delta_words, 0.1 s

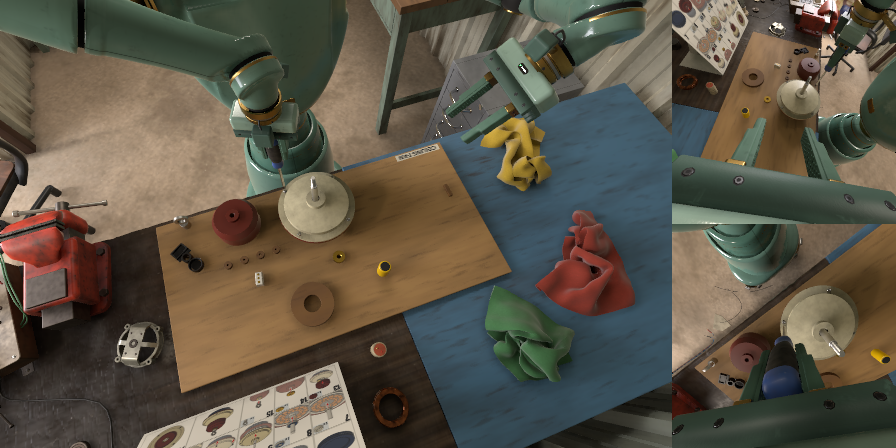R -122 567 389, -1 100 0, 100 1 -7, 29. L 208 441 360, -67 70 -23, -33 0 95, 45. Base. Camera 801, 0 93 38, 100 0 0

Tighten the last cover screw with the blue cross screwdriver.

R right 2 up 17 near 7 ccw 12 close 10 L near 1 tipaway 0
